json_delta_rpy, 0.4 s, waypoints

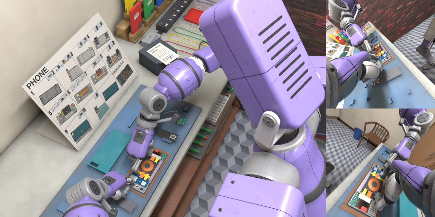R 429 -6 37, -1 0 -100, -1 100 0, 35, tips 16 13 110, 15 81 111, 7 44 74, -10 40 66. L 436 138 31, 0 1 -100, 0 100 1, 0, tips 33 -78 94, 29 -110 121, 5 -40 64, -10 -38 59. Base. Camera 91 491 1057, 29 -56 -78, -88 -47 0

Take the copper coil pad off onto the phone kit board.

{"right": {"position": {"x": -0.9, "y": -0.6, "z": -10.9}, "rotation": {"roll": 0.1, "pitch": 0.0, "yaw": 0.0}, "thumb": {"thumb_x": -0.3, "thumb_y": 0.1, "thumb_z": 0.4}, "index": {"index_x": 0.0, "index_y": 0.1, "index_z": 0.0}, "middle": {"middle_x": 0.0, "middle_y": 0.0, "middle_z": 0.1}, "ring": {"ring_x": 0.0, "ring_y": 0.0, "ring_z": 0.1}}, "left": {"position": {"x": -0.3, "y": 0.2, "z": -4.8}, "rotation": {"roll": 1.2, "pitch": -0.1, "yaw": 0.1}, "thumb": {"thumb_x": 0.1, "thumb_y": -0.5, "thumb_z": -0.4}, "index": {"index_x": -1.0, "index_y": 1.1, "index_z": 0.3}, "middle": {"middle_x": 0.0, "middle_y": 0.0, "middle_z": -0.1}, "ring": {"ring_x": 0.0, "ring_y": 0.0, "ring_z": -0.1}}, "base": {"forward": -0.2, "left": -0.1, "turn_left": 0.0}}
